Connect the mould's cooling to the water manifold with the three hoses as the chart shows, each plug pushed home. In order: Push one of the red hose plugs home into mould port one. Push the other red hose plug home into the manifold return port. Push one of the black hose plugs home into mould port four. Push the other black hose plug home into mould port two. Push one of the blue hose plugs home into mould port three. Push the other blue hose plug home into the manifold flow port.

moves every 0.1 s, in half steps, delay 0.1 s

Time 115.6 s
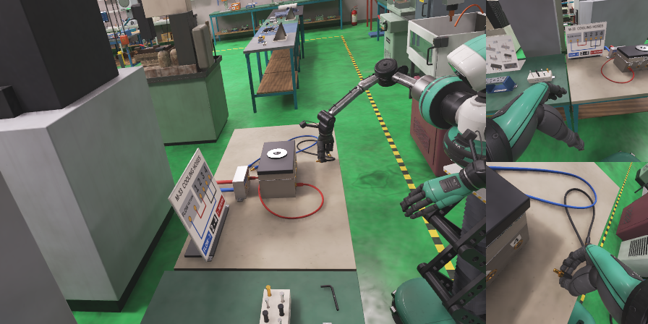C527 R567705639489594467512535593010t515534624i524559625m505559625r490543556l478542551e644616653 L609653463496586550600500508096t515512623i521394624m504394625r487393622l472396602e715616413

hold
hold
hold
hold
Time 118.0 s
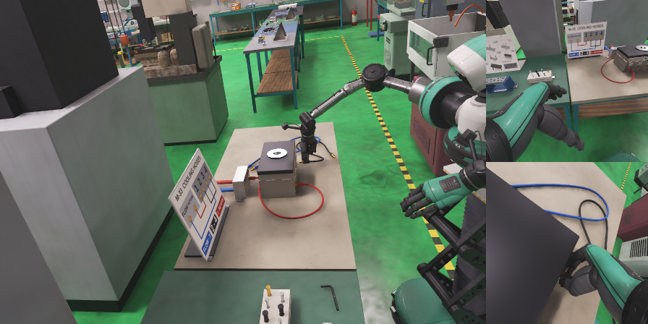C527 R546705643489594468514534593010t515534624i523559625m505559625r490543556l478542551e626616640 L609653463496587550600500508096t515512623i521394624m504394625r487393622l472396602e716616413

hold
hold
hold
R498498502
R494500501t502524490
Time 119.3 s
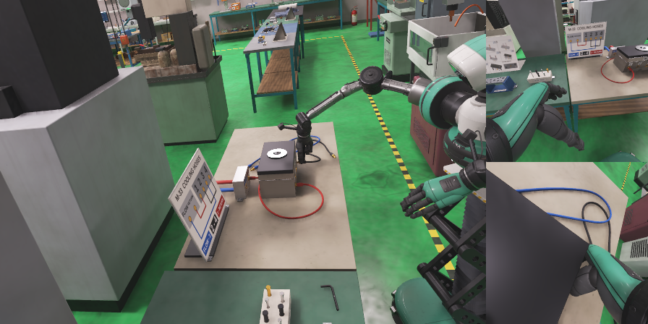C527 R543706644489594468515533593010t514534624i522559625m505559625r490543556l478542551e623618637 L609653463496586550600500508096t515512623i521394624m504394625r487393622l472396602e715616413

hold
R492498499
R486498500
R484500499
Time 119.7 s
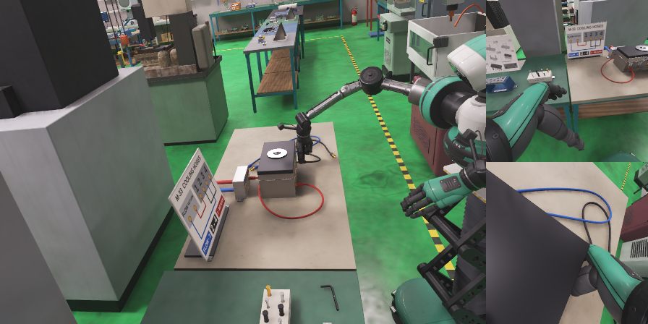C527 R542706644489594468515533593010t513534624i522559625m505559625r490543556l478542551e622618637 L609653463496586550600500508096t515512623i521394624m504394625r487393622l472396602e715616413

R482500499498500502500
R486500498
hold
hold
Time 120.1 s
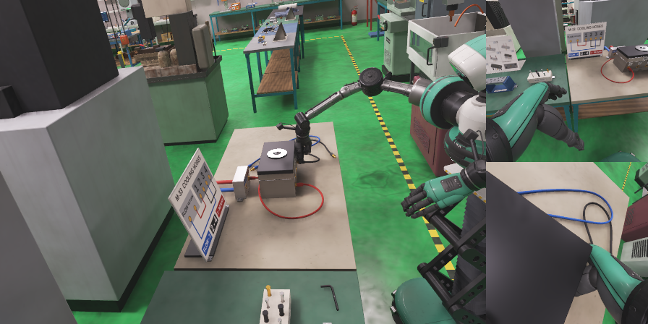C527 R541706645488594468514534593010t513534624i522559625m505559625r490543556l478542551e622619636 L610653463496586550600500508096t515512623i521394624m504394625r487393622l472396602e716616413

hold
R496502501500500500500
hold
hold
hold
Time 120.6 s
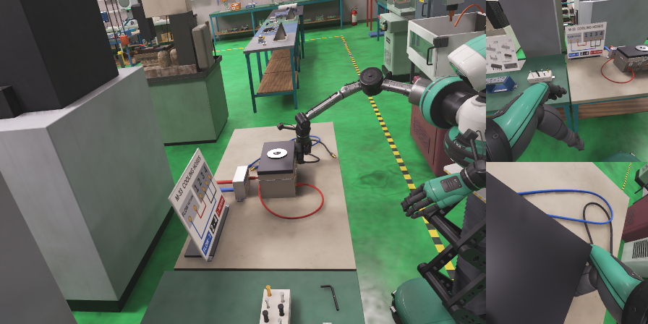C527 R541706645488594468514533593010t513534624i522559625m505559625r490543556l478542551e622619636 L609653463496586550600500508096t515512623i521394624m504394625r487393622l472396602e716616413

Rt505523491
R498502500500500500500
hold
hold
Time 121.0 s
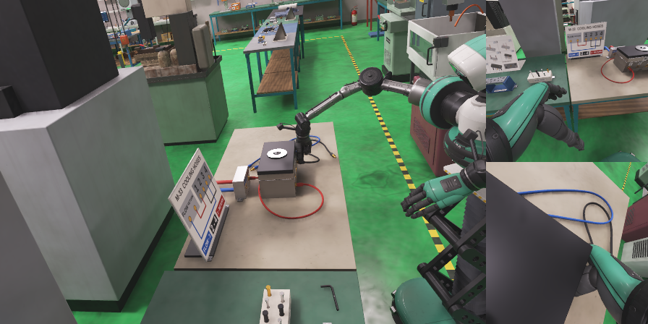C527 R541706645487594468514533593010t513534624i522559625m505559625r490543556l478542551e622618637 L609653463496586550600500508096t515512623i521394624m504394625r487393622l472396602e716616413

hold
Rt504519493i499490496m500489495
Rt501507498i500496499m500496498
Rt500499500i500501500m500501500
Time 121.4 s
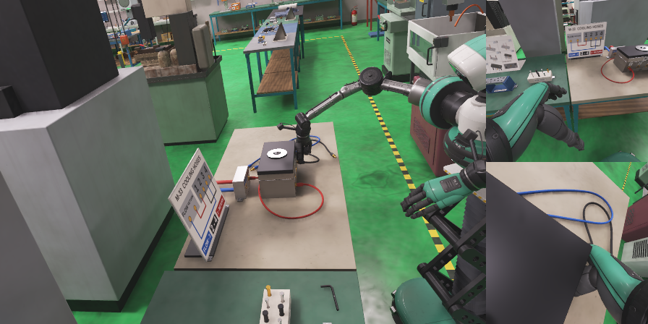C527 R541706645487594468514533593010t514533624i523559625m505559625r490543556l478542551e622618637 L609653463496586550600500508096t515512623i521394624m504394625r487393622l472396602e715616413

Ri500502500
Rt500499500i500502500m500502500
Rt500499500i500502500m500502500
Rt500499500i500502500m500502500
Rt501499500i500502500
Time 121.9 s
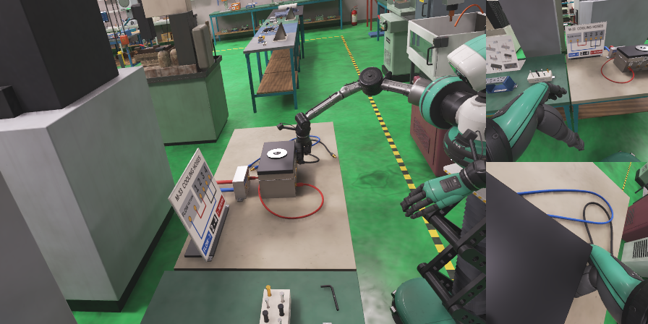C527 R541706645487594468514534593017t513531624i522561625m505562625r490543556l478542551e622618637 L609653463496586550600500508096t515512623i521394624m504394625r487393622l472396602e715616413

R500500500i500502500
R511500496500498498500
R527498491497498496500
R533500492i500500501m500501500r500499502l500499501
R532500495r500498504l500499503
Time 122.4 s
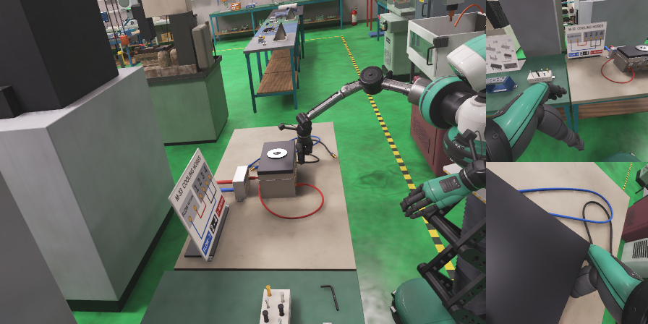C527 R545706643488594467514534593018t514530624i522563625m505563625r490543556l478542551e625617640 L609653463496586550600500508096t515512623i521394624m504394625r487393622l472396602e715616413

R520500497500498500500r500498504l501499503
Rr500500502l501499503
Ri501499499r500500501
Rr500500501
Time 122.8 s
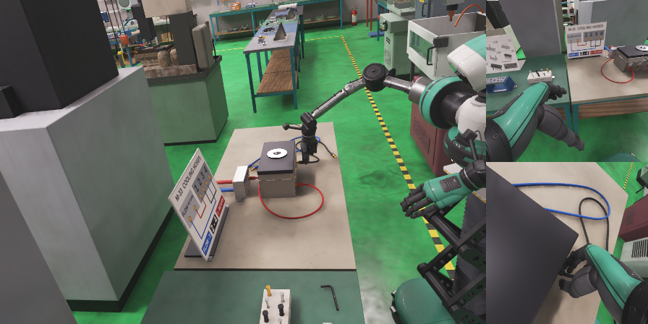C527 R548706643489594467513535593019t514530624i523563626m505564625r490541560l478540554e627616641 L609653463496586550600500508096t515512623i521394624m504394625r487393622l472396602e716616413

Rt501502500i501500500m501498500r500499506l500499505
Rt501504500i500501500m501495500
Rt501504500i500501500m501495500
Rt501504500m500495500
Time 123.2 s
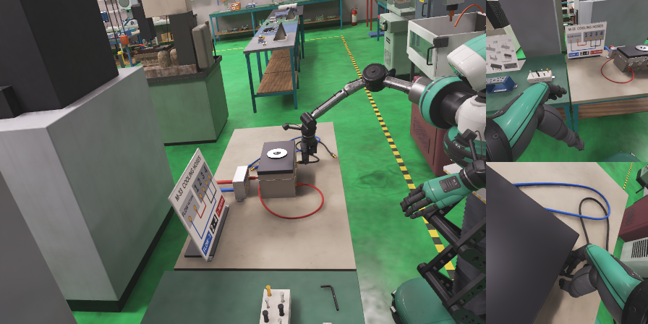C527 R548706643489594467513535593015t515533624i523564625m506561626r490540566l478539559e627616641 L609653463496586550600500508096t515512623i521394624m504394625r487393622l472396602e715616413

Rt500503500m500494499
R500500498t500503500m500494499
Rt500499500m500494499
Rm500494499
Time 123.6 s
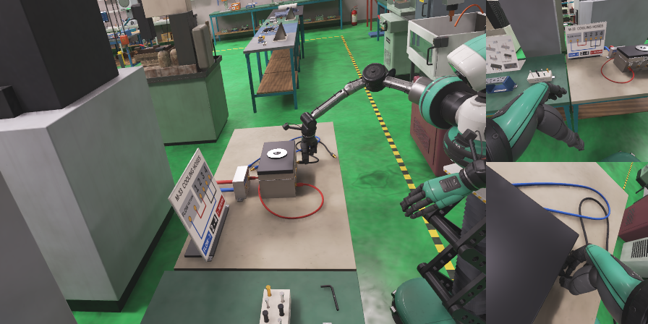C527 R548706643489594467513535593011t515535624i523564625m506557626r490540566l478539559e627616641 L609653463496586550600500508096t515512623i521394624m504394625r487393622l472396602e715616413

R496500499t502515495i499493498m499492496r500500499l501500499
R490500500t504532486i498485495m498485491r500500497l501501498
R486500500t507544474i497479492m498479486l501501497
R484500501r500500497
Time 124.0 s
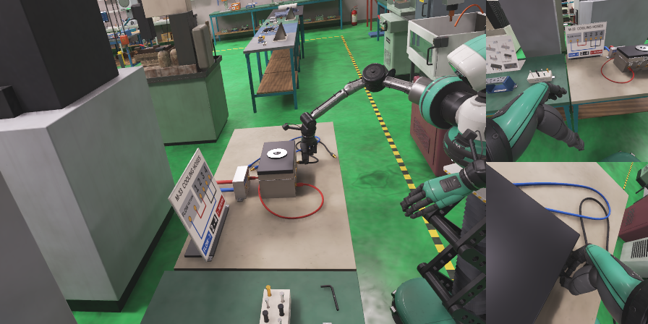C527 R547706643489594467513534593006t513537624i523560624m503555625r490541564l479539558e626617640 L609653463496586550600500508096t515512623i521394624m504394625r487393622l472396602e715616413

R482500501r500500497l500500498
R480498501t508542475m499478487r500500497l500500498
R478498504i498481491m499477486r500500497l500500498
R476498504t507543474r500501497l501501498
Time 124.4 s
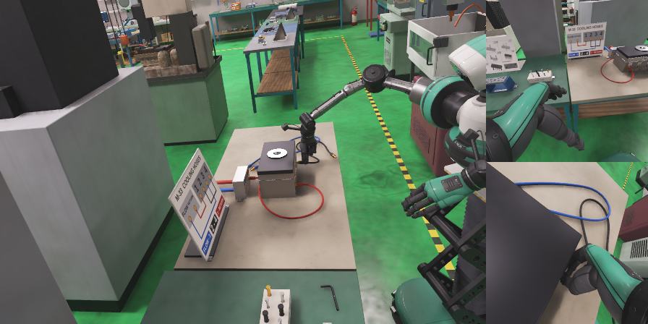C527 R547706643490594467513534593005t514538624i522560624m506556625r490540561l479540555e625617639 L610653463496586550600501508096t515512623i521394624m504394625r487393622l472396602e716616413

R476498502l500501498
Ri497481492r500501497l500501498
R476498500l500501498
R474498500r500501498
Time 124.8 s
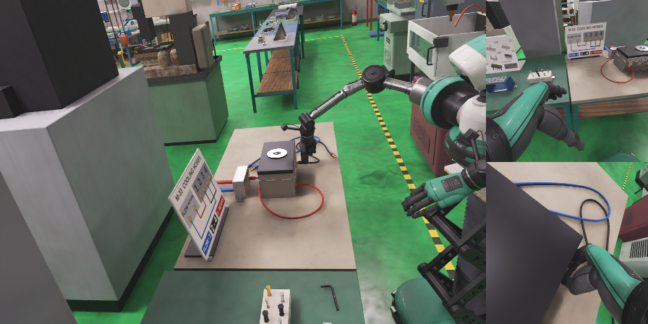C527 R547707643490594467514534593005t514538624i524560624m505556625r490542557l478541552e625617639 L610653463496586550600501508096t515512623i521394624m504394625r487393622l472396602e715616413

hold
R472496501r499501499
Rm499476486
R473496499
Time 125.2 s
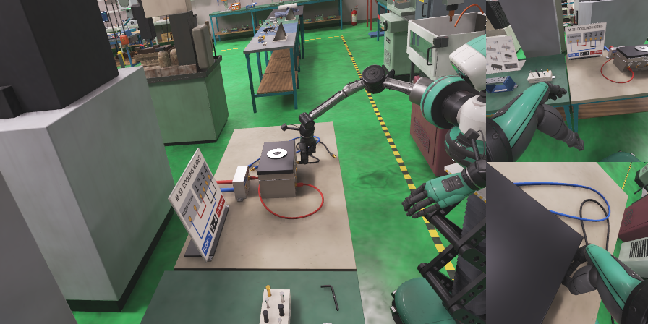C527 R546706643490594467514534593005t514538624i525560624m505556625r490542556l478542551e624617639 L610653463495586550600501508096t515512623i521394624m504394625r487393622l472396602e716616413

R477498498
R475496496
hold
hold
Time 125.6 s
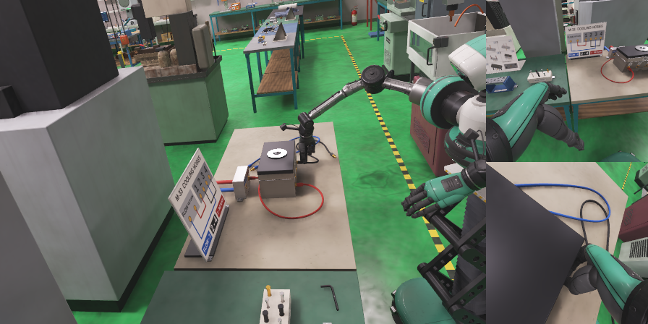C527 R546706643490594467514534593005t514538624i525560624m506556625r489543556l478542551e624617638 L610653463496586550600501508096t515512623i521394624m504394625r487393622l472396602e715616413

R473496497
hold
R471496497
hold
hold
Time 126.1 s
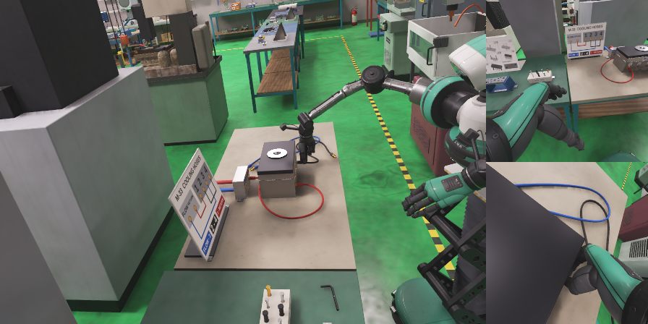C527 R546706643491594467514534593005t514537624i524560624m506556625r489543556l478542551e624618638 L610653463495586550600501508096t515512623i521394624m504394625r487393622l472396602e715616413

hold
R491500497500500502500t507540477i496482492m499478487r500501500
R489498496499500504500t504523490i497491497m500490494r501498502l500500502
R487498494499500504500t501500499i499502500m500505499r500498506l501497504
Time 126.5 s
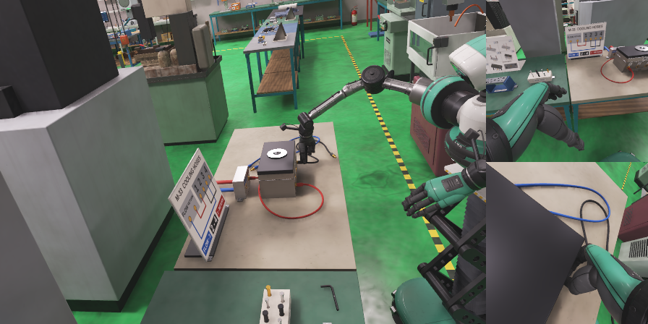C527 R546706643491594467514534593005t514537624i524560624m506556625r490543556l478542551e624617639 L610653463496586550600500508096t515512623i521394624m504394625r487393622l472396602e716616413

Rt501490501i500507501m501511500r500497507l501498507
Rt501488501i501506501m500510500r500499507
Rt501489501i500504500m500507500l500500503
Rt500496500i500502500m500502500l500500502
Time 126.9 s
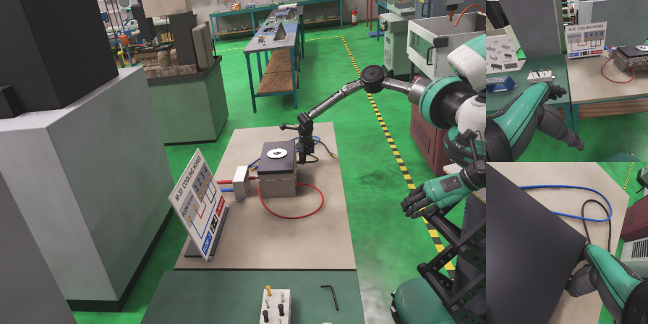C527 R544706642489594467513535593024t515528624i524567626m506567625r490540565l479539558e624617639 L609653463496586550600500508096t515512623i521394624m504394625r487393622l472396602e716616413

Ri500499500
R502498502t500501500m500499500
R505498503
hold
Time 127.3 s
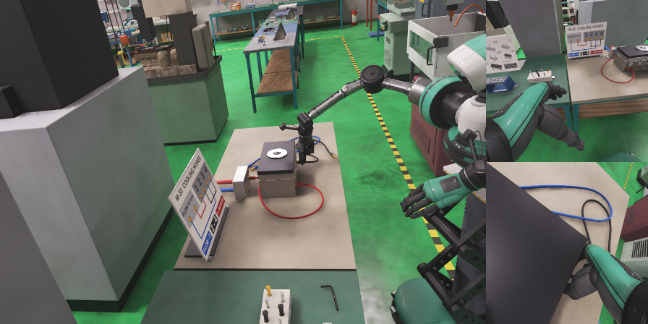C527 R545706643489594467513535593026t515526624i524567626m506567625r490540566l479539560e625617639 L609653463496586550600500508096t515512623i521394624m504394625r487393622l472396602e716616413

hold
R502496500500498500500t500499500i500501500m500501500
R508472499502488500500i500502500
R514446500504478501500
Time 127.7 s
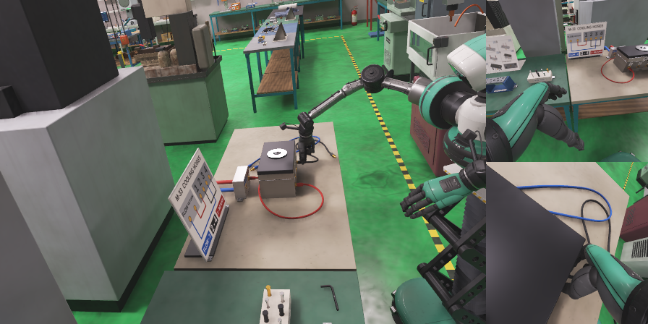C527 R545705643489594467512535593026t515526624i524567626m506568625r490540566l479539560e626616640 L609653463496586550600500508096t515512623i521394624m504394625r487393622l472396602e716616413

R518428499506472501500
R522426500506466501500
R523438504506464501500
R524458510504464501500
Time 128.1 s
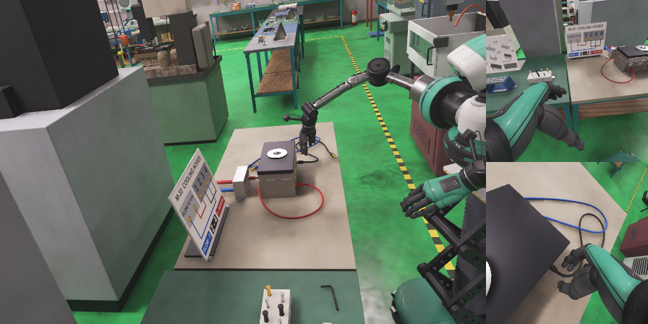C527 R549690643495595469491531595028t515526624i524569626m506568625r490540566l479539560e636610646 L609653463496586550600500508096t515512623i521394624m504394625r487393622l472396602e715616413

R523480516505464503500
R522496521503464506500
R522504523503464506500
R522506523503464506500
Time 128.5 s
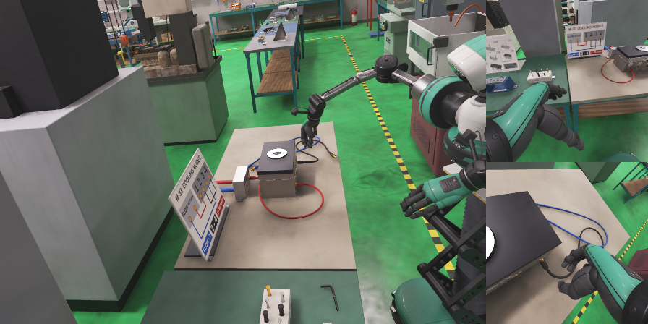C527 R554687646500596471465527590028t515526624i524569626m506568625r490540566l479539560e646614654 L609653463496586550600500508096t515512623i521394624m504394625r487393622l472396602e715616413

R522506521503464506500
R524508522505464505500
R524508522505464507500
R522508523503464508500
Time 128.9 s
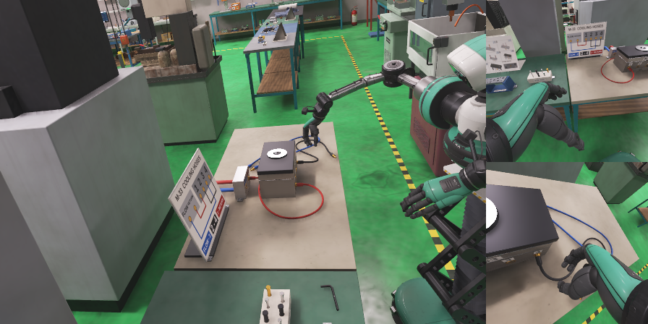C527 R559688651503597475441522578028t515526624i524569626m506568625r490540566l479539560e657626660 L609653463496586550600500508096t515512623i521394624m504394625r487393622l472396602e715616413

R522508521503464506500
R522508521503464506500
R522508521503464506500
R524508522505464505500e535560494
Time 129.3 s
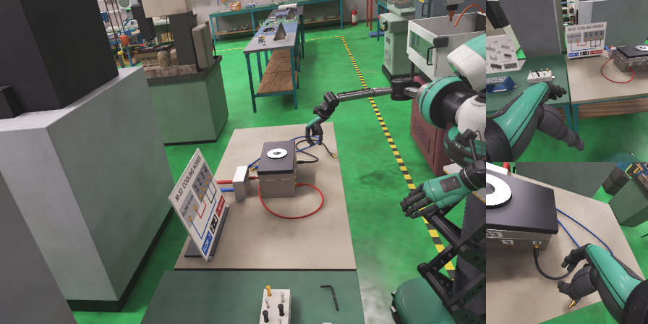C527 R564690655505597478422517560028t515526624i524569626m506568625r490540566l479539560e667647661 L609653463496586550600500508096t515512623i521394624m504394625r487393622l472396602e716616413

R524508522505462505500
R524508520505462505500
R522506523503464506500
R524508522503464506500
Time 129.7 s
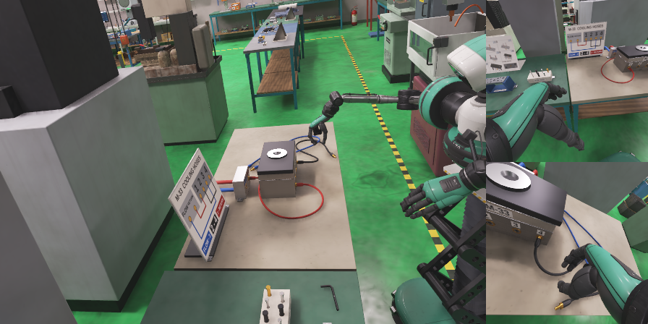C527 R569692660506598483408512537028t515526624i524569626m506568625r490540566l479539560e673656659 L609653463496586550600500508096t515512623i521394624m504394625r487393622l472396602e716616413

R522508523503464508500
R522506521505464507500
R522506521505464505500
R524508520503462506500
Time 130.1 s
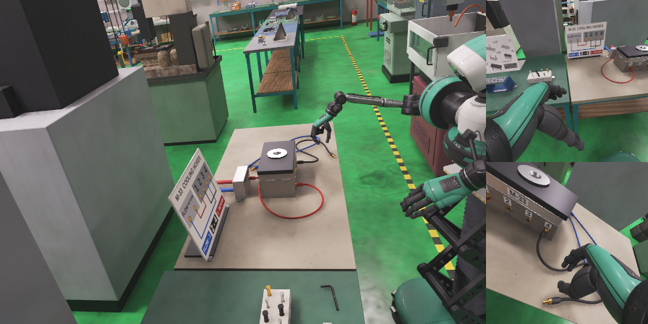C527 R574693665505599488401506512028t515526624i524569626m506568625r490540566l479539560e677661657 L609653463496586550600500508096t515512623i521394624m504394625r487393622l472396602e716616413

R524508520503462506500
R524506520503464506500
R522508521503464506500
R520516521503466506500
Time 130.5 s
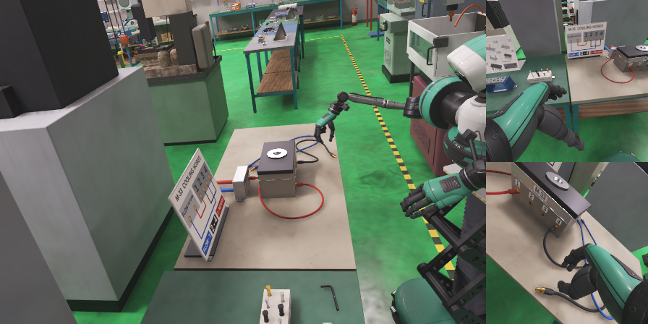C527 R579695669503600491401502485028t515526624i524569626m506568625r490540566l479539560e679664656 L609653463496586550600500508096t515512623i521394624m504394625r487393622l472396602e715616413

R515536516503476504500e506504497
R510556508502486502500
R505558503
R502546502
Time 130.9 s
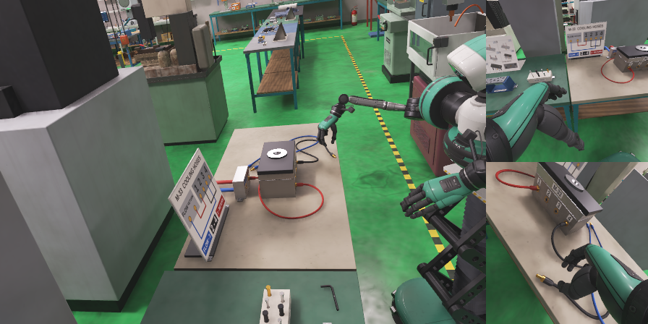C527 R581704672502600493405500470028t515526624i524569626m506568625r490540566l479539560e679665655 L609653463496586550600500508096t515512623i521394624m504394625r487393622l472396602e716616413

R500524500
R500508500
hold
hold
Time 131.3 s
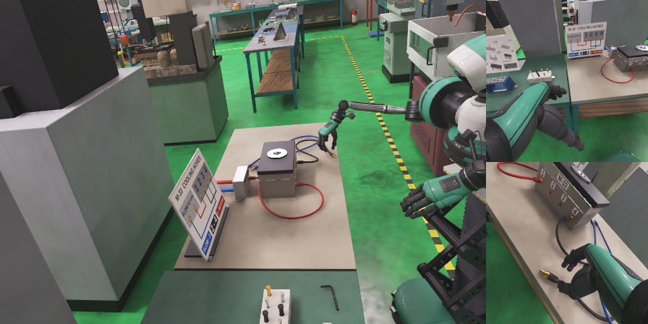C527 R581708672502600493405500470028t515526624i524569626m506568625r490540566l479539560e679666655 L609653463496586550600500508096t515512623i521394624m504394625r487393622l472396602e715616413

hold
hold
R498500498
R495500497
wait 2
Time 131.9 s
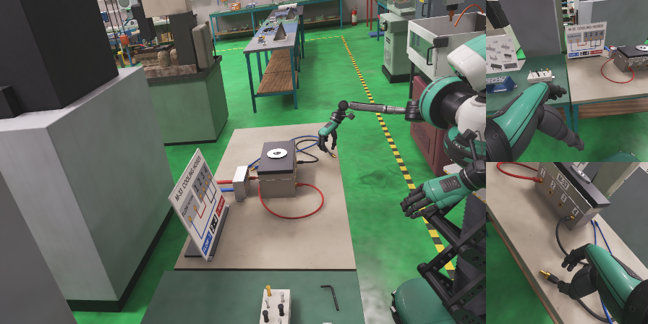C527 R581708672502600493405500470028t515526624i524569626m506568625r490540566l479539560e679666655 L609653463496586550600500508096t515512623i521394624m504394625r487393622l472396602e715616413

hold
R502500500
R505502495
R507502493
R507502493
R509502492
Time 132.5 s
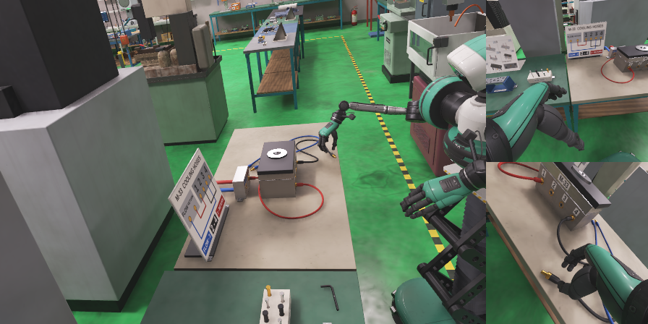C527 R582709671502600493405500470028t515526624i524569626m506568625r490540566l479539560e680667654 L609653463496586550600500508096t515512623i521394624m504394625r487393622l472396602e715616413

R509504492
R509504492500502500500
R507502491
R507502491
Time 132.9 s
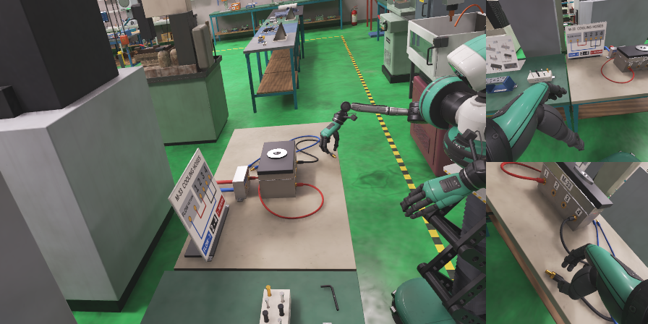C527 R584710669502600493404500471028t515526624i524569626m506568625r490540566l479539560e683669653 L609653463496586550600500508096t515512623i521394624m504394625r487393622l472396602e715616413

R509504492
R507504495
R504506497
R502508500
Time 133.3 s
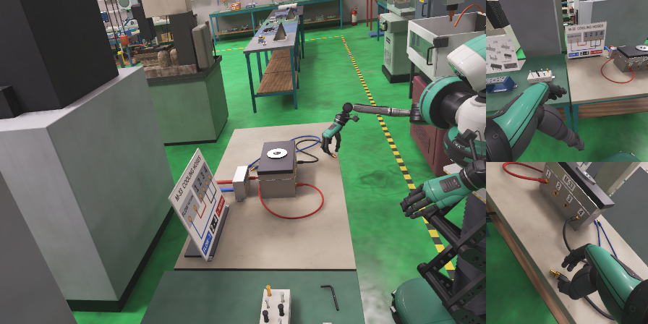C527 R585710668502600493404500471028t515526624i524569626m506568625r490540566l479539560e684669653 L609653463496586550600500508096t515512623i521394624m504394625r487393622l472396602e715616413

R500512500
R500510500
R500510500
R500510500
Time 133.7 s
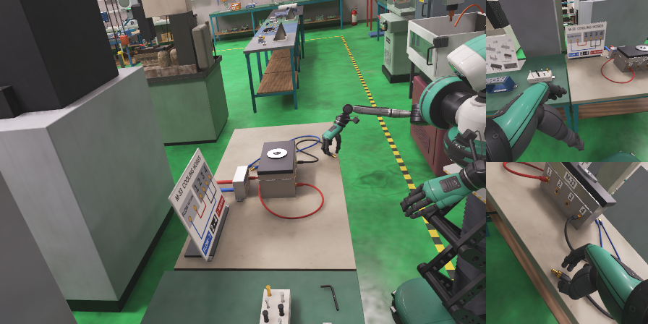C527 R585713668502600493404500471028t515526624i524569626m506568625r490540566l479539560e684670652 L609653463496586550600500508096t515512623i521394624m504394625r487393622l472396602e715616413

R500510500
R500510500
R500510500
R500510500
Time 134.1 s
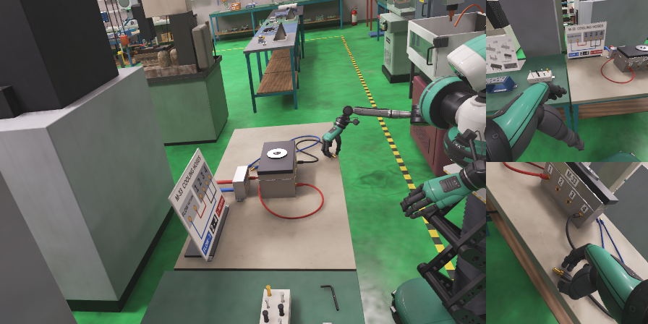C527 R585715668502600493404500471028t515526624i524569626m506568625r490540566l479539560e684671652 L609653463496586550600500508096t515512623i521394624m504394625r487393622l472396602e716616413

R500512500
R502500500m500501501
hold
R500500502
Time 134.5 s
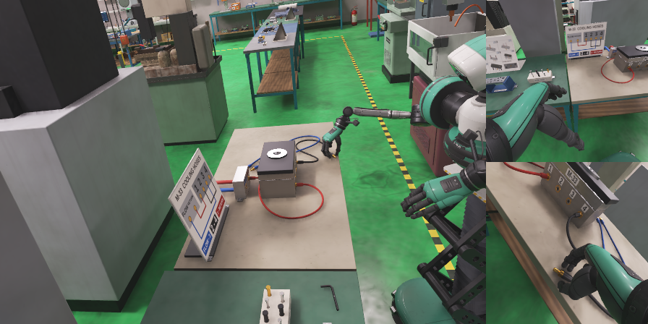C527 R585715667502600494404500471028t515525624i524568626m506568625r490540566l479539560e684671652 L609653463496586550600500508096t515512623i521394624m504394625r487393622l472396602e716616413

hold
hold
hold
Rt500504500i500495500m500496500
Rt500505500m500495500
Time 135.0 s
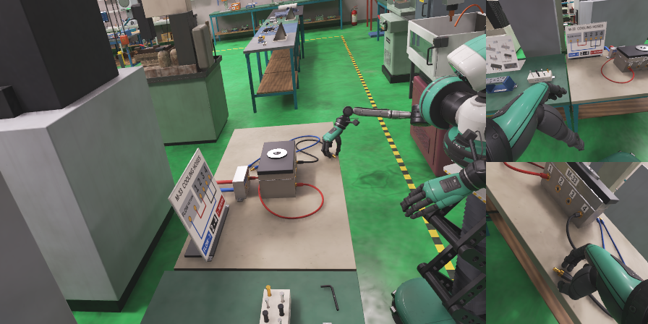C527 R585715668502600493404500471028t515526624i524568626m506568625r490540566l479539560e684671652 L609653463496586550600500508096t515512623i521394624m504394625r487393622l472396602e715616413

Ri500494500m500495500
Rt500504500i500494500m500495500
Rt500504500i500494500m500495500
Rt500504500i500494500m500495500
